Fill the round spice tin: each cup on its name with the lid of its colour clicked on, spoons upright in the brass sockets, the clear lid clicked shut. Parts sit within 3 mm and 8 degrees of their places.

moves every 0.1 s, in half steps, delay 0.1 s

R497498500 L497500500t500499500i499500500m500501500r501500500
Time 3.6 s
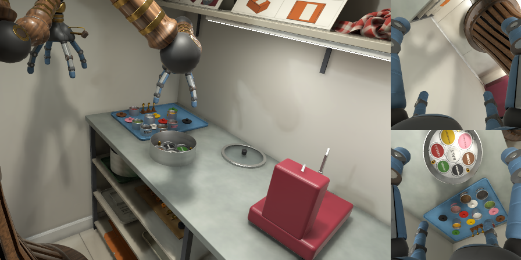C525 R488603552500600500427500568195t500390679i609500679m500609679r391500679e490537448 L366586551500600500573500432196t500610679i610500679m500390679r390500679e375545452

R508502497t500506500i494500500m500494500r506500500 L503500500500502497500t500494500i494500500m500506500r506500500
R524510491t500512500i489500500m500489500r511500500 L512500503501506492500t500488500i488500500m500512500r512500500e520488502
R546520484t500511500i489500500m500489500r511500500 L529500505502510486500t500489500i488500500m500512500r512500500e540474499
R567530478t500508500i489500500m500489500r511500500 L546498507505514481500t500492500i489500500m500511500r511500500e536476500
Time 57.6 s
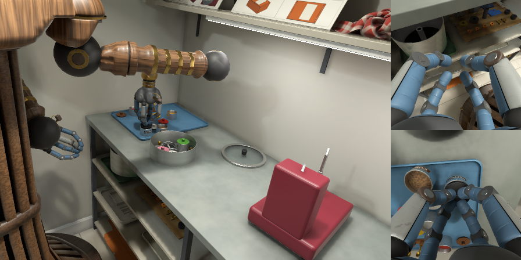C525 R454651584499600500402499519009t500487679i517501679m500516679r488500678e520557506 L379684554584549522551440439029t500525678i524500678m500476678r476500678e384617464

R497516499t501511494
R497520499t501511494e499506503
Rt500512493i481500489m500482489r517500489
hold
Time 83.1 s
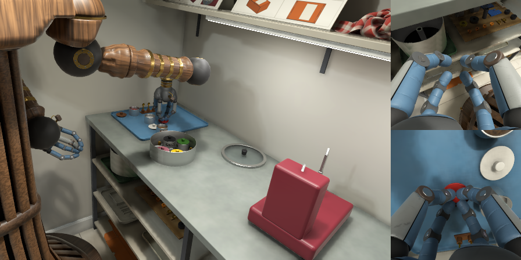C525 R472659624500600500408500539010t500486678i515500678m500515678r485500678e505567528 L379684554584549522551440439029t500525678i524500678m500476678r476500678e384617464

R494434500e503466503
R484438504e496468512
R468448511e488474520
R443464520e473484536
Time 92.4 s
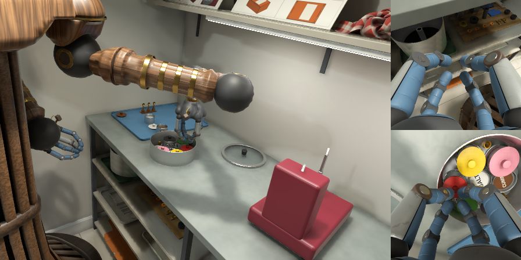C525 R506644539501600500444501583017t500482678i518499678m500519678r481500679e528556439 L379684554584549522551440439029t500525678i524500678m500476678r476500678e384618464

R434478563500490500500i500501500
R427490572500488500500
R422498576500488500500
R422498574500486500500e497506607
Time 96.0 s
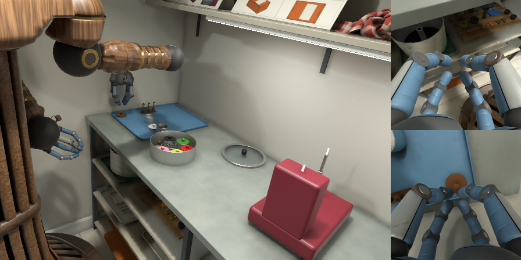C525 R413648632501600499408501539019t500480679i520500679m500519679r480500679e479563553 L379684554584549522551440439029t500525678i524500678m500476678r476500678e384617464

R497564499
R499550496
R497530497
R499512498
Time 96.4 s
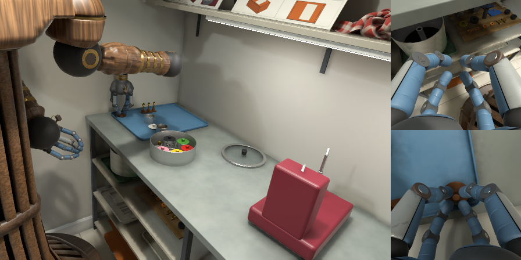C525 R413660632500600500408500539021t500479679i521500679m500521679r480500679e478569553 L379684554584549522551440439029t500525678i524500678m500476678r476500678e384617464

R499502498
hold
hold
Rt500503500i497500500m500497500r503500500
Rt500505500i495500500m500495500r505500500
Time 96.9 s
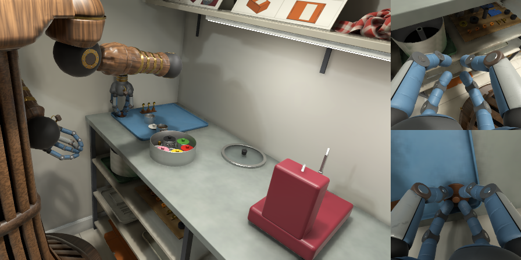C525 R413661632500600500408500539021t500479679i521500679m500520679r480500679e478571552 L379684554584549522551440439029t500525678i524500678m500476678r476500678e384617464

Rt500505500i495500500m500494500r506500500
Rt500505500i494500500m500494500r506500500
R497500499t500505500i494500500m500499499r501500499
Rt500502498i496500498m500495497r505500497
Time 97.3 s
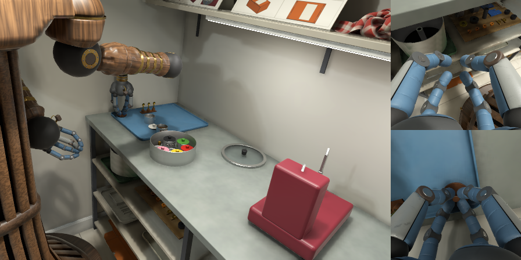C525 R413661632500600501408500539012t500484680i516500680m500516680r484500680e478571552 L379684554584549522551440439029t500525678i524500678m500476678r476500678e384617464

Rt500507495i490500493m500488493r512500493
Rt500511493i485499490m500481490r519500490
Rt500509495i488500492m500486492r515501492
Ri488500493r514501493
Rm499487493
hold
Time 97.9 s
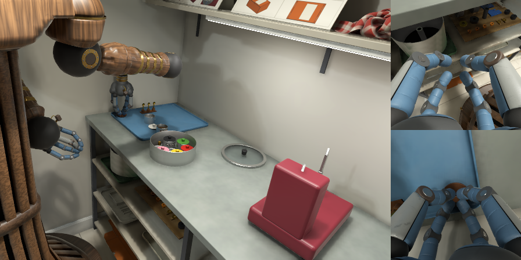C525 R413661632500600501408500539010t500485679i515500679m500515679r485499679e478571552 L379684554584549522551440439029t500525678i524500678m500476678r476500678e384617464

R499496498
R499482498
R498464501i487500493m499486492r515501492
R497442499t500509495m499485492r515501491e505470502
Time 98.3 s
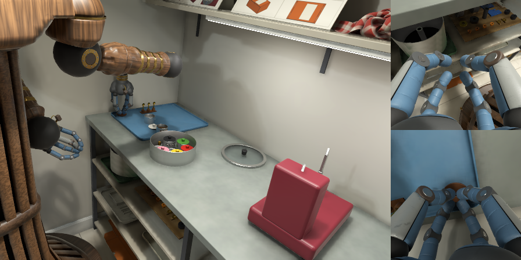C525 R413659632500600501408500539010t500485679i515500679m500515679r485499679e478570552 L379684554584549522551440439029t500525678i524500678m500476678r476500678e384617464

R500432496e509464501
R513438489i486500492e519468493
R528450478t500511494i484500491m499484491r517501491e530472484
R552466464m499482490r518501490
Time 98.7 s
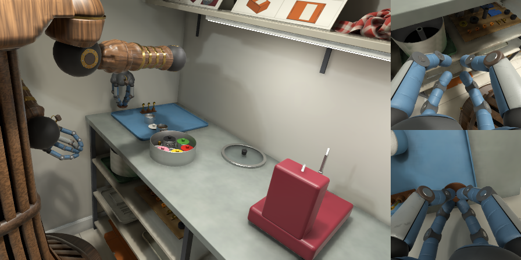C525 R415646630500600501408500539010t500485679i515500679m500515679r485499679e481563552 L378684554584549522551440439029t500525678i524500678m500476678r476500678e384617464

R571478450t500512493i483500490m499482489r519501489
R579488443498500501500e569492440
R580494442e566494437
R580498442e562498434
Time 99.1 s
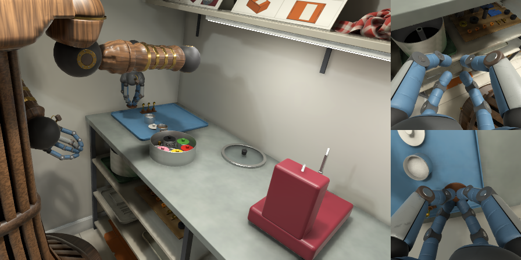C525 R431641619500600501408499539009t500486678i515500678m500515679r485499679e495559541 L379683554584549522551440439029t500525678i524500678m500476678r476500678e384618464

R580500442e559500432
R582498442e556500429
R582498442e551496428
R580498442e547492428
